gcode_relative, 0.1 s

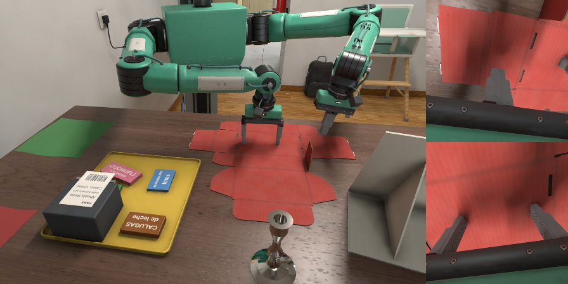R 547 80 15, 0 0 -100, -37 -93 0, 99. L 603 270 56, -5 -15 -99, -36 -92 15, 0. Base. Camera 1264 -242 504, -82 18 -54, 23 97 -2

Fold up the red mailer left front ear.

T1 G91 G1 X0.0 Y0.0 Z0.0 A0.0 B0.0 C0.0 S99.8
T2 G91 G1 X-8.2 Y6.6 Z-2.5 A1.0 B-0.5 C0.0 S0.0
